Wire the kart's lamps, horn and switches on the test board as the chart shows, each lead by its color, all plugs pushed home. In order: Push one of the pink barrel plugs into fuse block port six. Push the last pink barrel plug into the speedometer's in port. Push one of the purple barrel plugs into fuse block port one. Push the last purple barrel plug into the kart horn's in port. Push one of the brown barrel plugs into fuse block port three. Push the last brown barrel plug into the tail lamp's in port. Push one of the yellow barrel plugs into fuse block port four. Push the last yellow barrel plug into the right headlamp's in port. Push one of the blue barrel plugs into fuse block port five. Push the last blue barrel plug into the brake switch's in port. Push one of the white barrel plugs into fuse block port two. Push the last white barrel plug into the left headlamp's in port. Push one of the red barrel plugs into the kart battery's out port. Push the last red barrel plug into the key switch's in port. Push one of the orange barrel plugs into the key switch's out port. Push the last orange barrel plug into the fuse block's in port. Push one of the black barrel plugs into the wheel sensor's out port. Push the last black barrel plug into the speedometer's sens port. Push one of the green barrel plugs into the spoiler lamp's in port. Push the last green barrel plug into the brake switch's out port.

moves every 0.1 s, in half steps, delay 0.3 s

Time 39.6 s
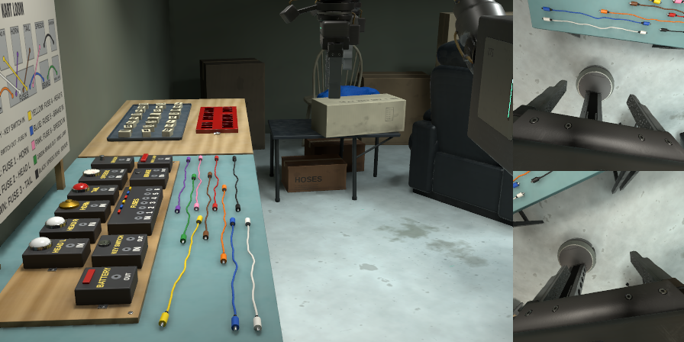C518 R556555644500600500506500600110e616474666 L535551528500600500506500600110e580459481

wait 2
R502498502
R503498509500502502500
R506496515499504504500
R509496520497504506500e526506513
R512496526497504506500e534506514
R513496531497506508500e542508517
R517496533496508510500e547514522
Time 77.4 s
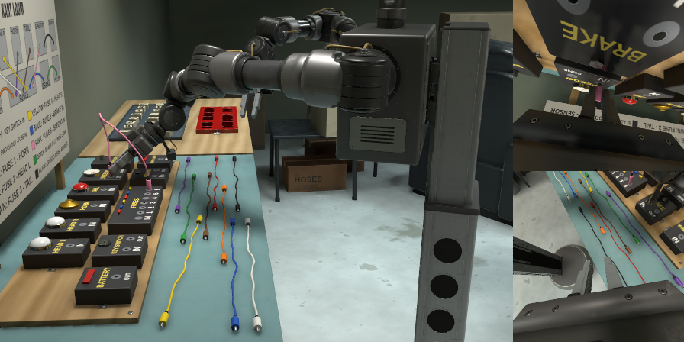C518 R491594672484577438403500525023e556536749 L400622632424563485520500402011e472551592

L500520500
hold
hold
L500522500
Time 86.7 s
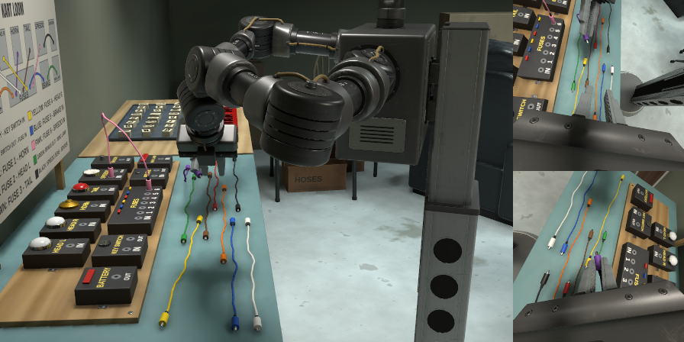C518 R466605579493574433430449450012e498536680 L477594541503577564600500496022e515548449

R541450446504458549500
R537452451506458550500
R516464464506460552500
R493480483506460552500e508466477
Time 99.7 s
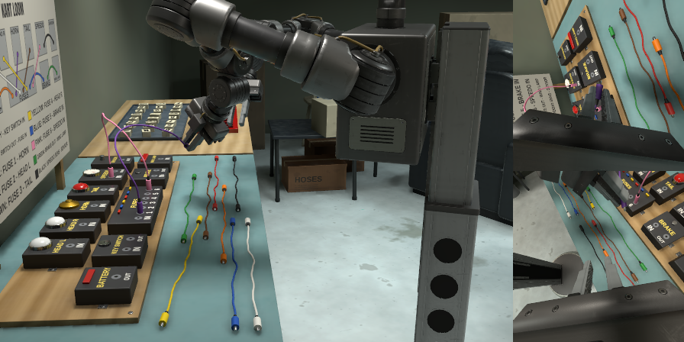C518 R483594648484577438403500525023e535540738 L452600616442572539550569448011e465508553

L450476435435498515500e549452561
L450474435434498509500e540464551
L450482437437496502500e521488534
L443492440444496497500e505506521
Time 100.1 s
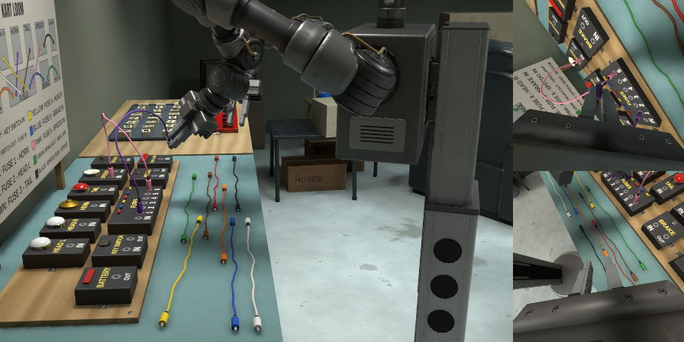C518 R483594648484577438403500525023e535540738 L442595603429570511538551423011e473498564

L433514442456498495500
L424534447468498495500
L415552451480498497500
L410562455486500498500e452572474
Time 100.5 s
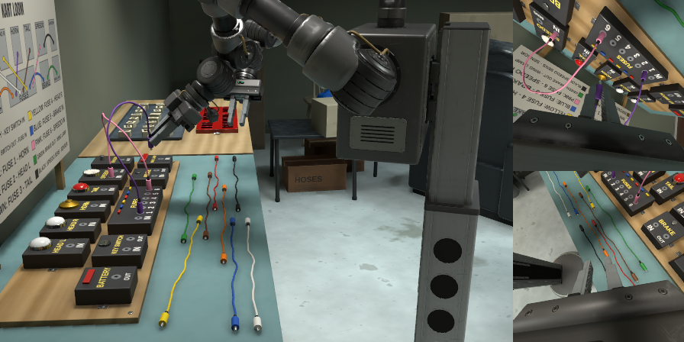C518 R483594648484577438403500525023e535540738 L432592592428567482539517409011e475498568

L414566459490500498500
L423568465492500499500e458576471
L440564474e461580467
L457560481e467574468
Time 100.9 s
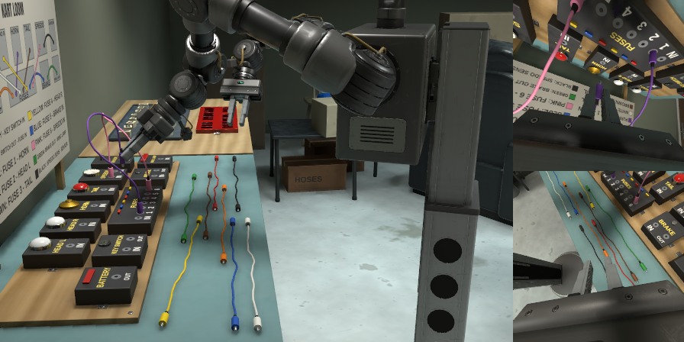C518 R483594648484577438403500525023e535540738 L415602583430566472540503408011e466511564

L474546487500500500500e479552480
L485534493
L494518499
hold
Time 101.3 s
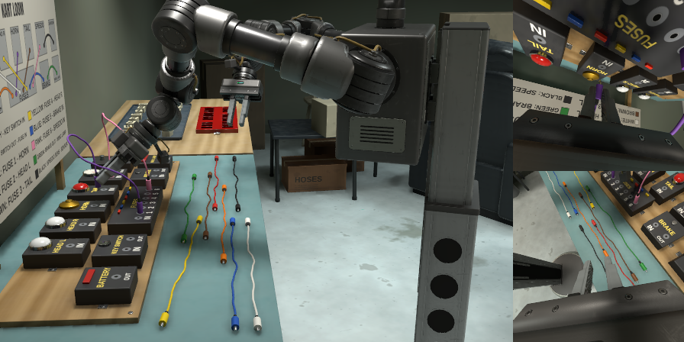C518 R483594648484577438403500525023e535540738 L404614578431566470540500408011e460524559

hold
hold
hold
hold
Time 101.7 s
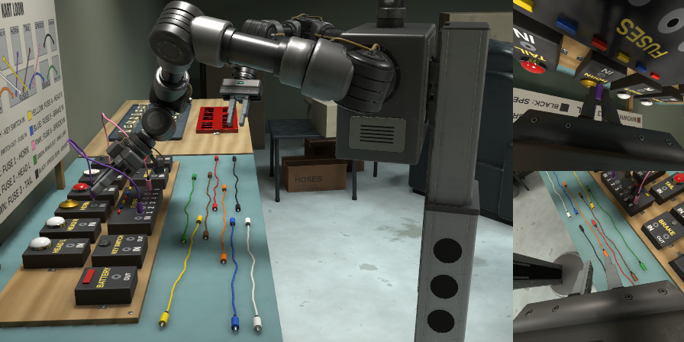C518 R483594648484577438403500525023e535540738 L403617577431566470540500408011e460526559

hold
L500506500
L500514500502502502500e495516493
L500520500e491528490
L500520500e492528488
L498518498
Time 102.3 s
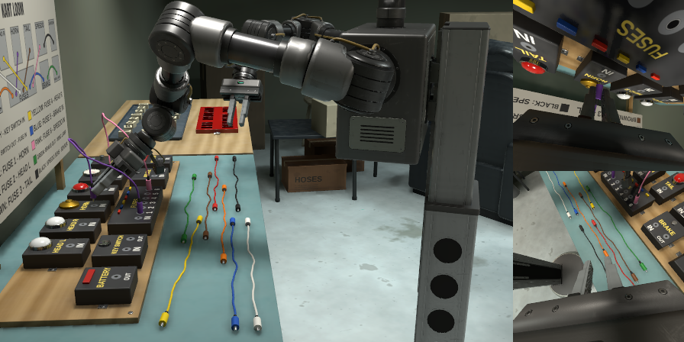C518 R483594648484577438403500525023e535540738 L403618577431566470539500408011e459527559

L500524500500500500500
L500528500
R498500500 L500532500
L500530500
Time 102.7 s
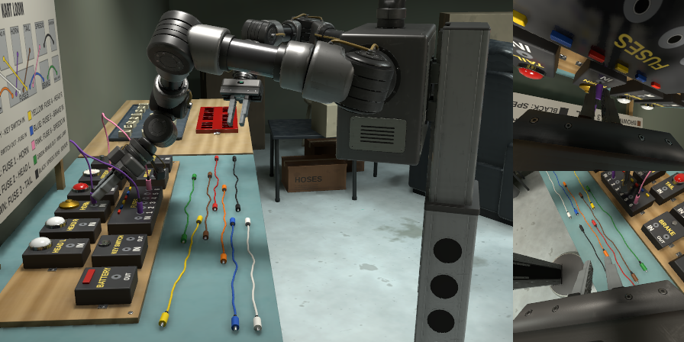C518 R483594648484577438403500525023e535540738 L403621577429565471539501408011e458531558

L500524500
hold
hold
hold
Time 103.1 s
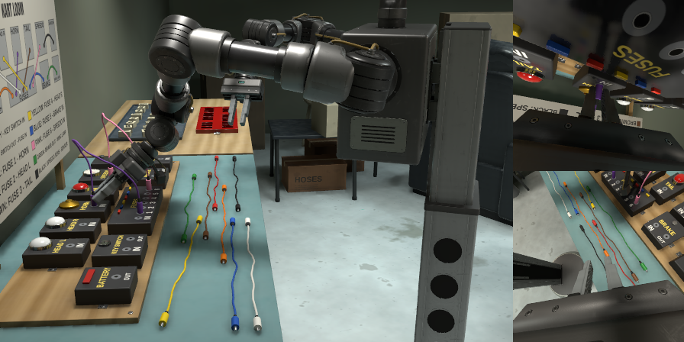C518 R484594648484577438403500525023e535540738 L403622577428563470539501408011e458533559

L500510500
L500500500
L500498500
hold
hold
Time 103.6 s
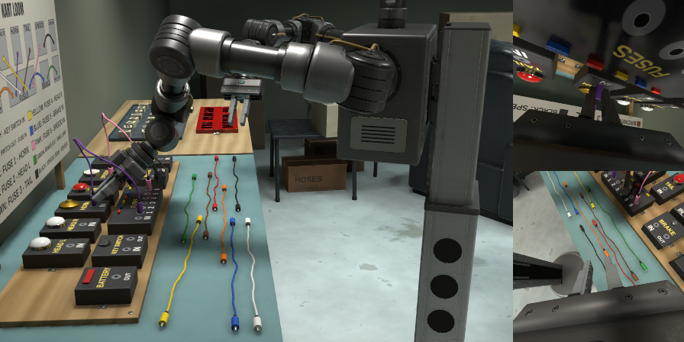C518 R483594648484577438403500525023e535540738 L403622577429564470539500408011e458533558

hold
hold
hold
L500498500500500500510
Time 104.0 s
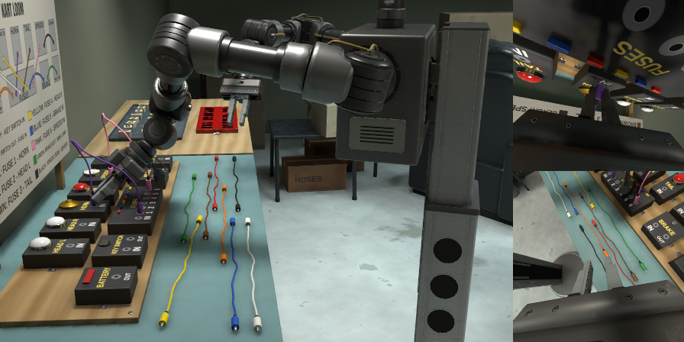C518 R483594648484577438403500525023e535540738 L403622577430565471539500408011e458532557

L500498500500500500507
hold
hold
L504496501
L510490504
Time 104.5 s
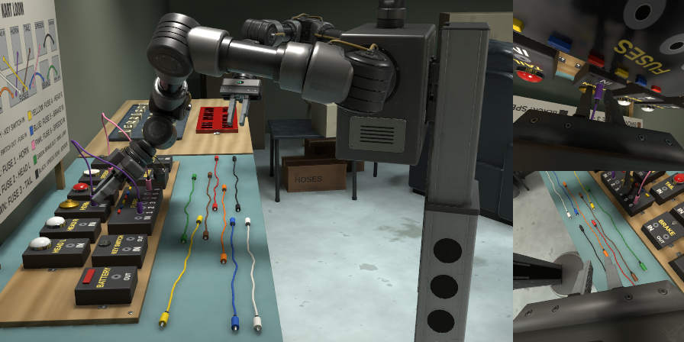C518 R483594648484577438403500525023e535540738 L403622577430565471539500408019e458532557

L521478510
L534462516
L549446522502498498504e515452519
L562436527e527430533
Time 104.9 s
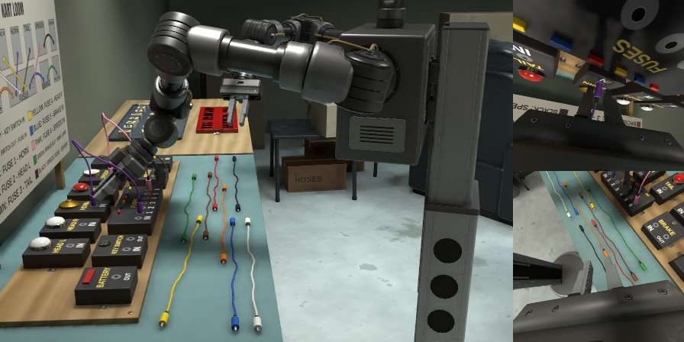C518 R483594648484577438403500525023e535540738 L405620578430565471539500408018e459530558

L574428533505496497500e541410547
L583422538505496497500e559392559
R501502494 L587420537505494495500e566392554
R499504482 L589420535507494495500e566402540
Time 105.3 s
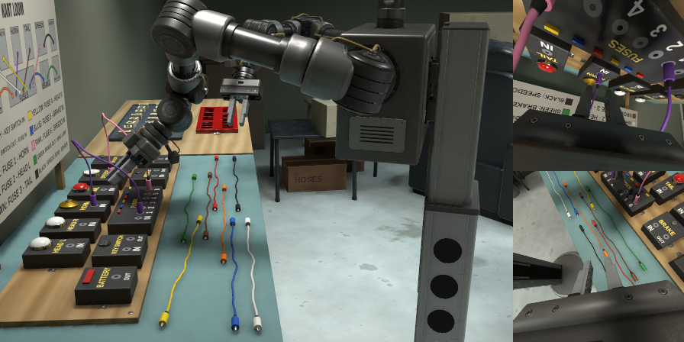C518 R483594648484577438403500525023e535540738 L414611582431566471540501408022e461523561

R495506459500496500500 L587430525512492492500e564408519
R489512431500494500500 L582448508518488487500e549420488
R486516404500492500500 L580470485528480478500e526436443
R484520390500492500500 L575492462537474472500e494460391
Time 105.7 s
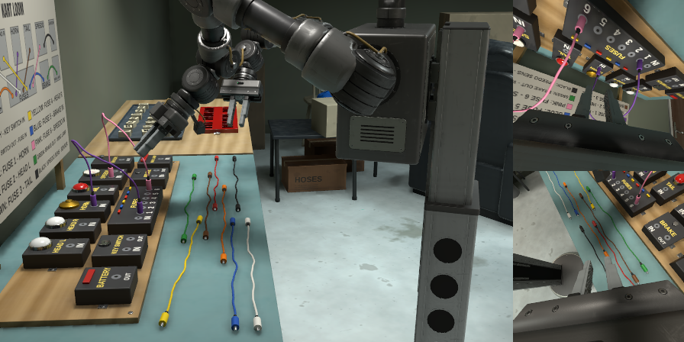C518 R483595645484577438403500525023e533540736 L432594589434570473543505410022e476499571

R483520386500490500500 L572506447544470467500e474484354
R483520384500490502500 L571510441548468466500
R483520384500490502500 L571512439550468466500
R485520384500492500500e435512404 L571510439550468466500
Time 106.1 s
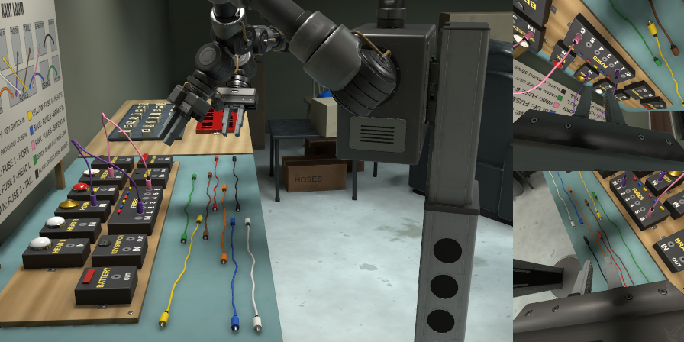C518 R480598626488577437402501519023e518542723 L447590584450584481557516420022e477490554

R485520386500492500500e442508401 L567510436549468464500
R485520384498492500500e450508396 L560508435551466464500
R485522384498490502500 L550510429551466464500
R485520386500490502500 L544508428550468466500e556614284
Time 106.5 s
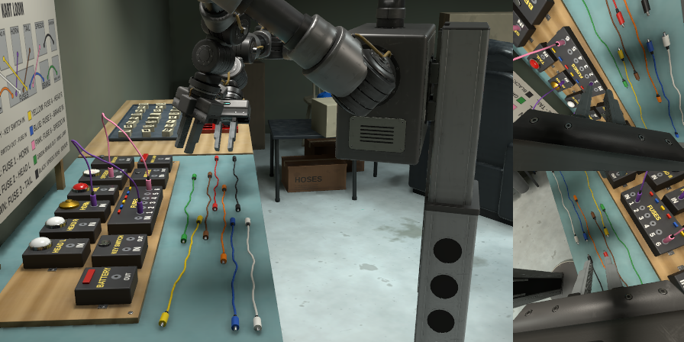C518 R476602604492577437401500513023e506544705 L460592572472596502577524440022e474493520

R484520388500490502500 L541504426550468466500e577632292
R487526394500492500500 L537504425548468466500
R489538409500494500500 L537504427548470466500
R490548427500496502500 L534500431546470469500
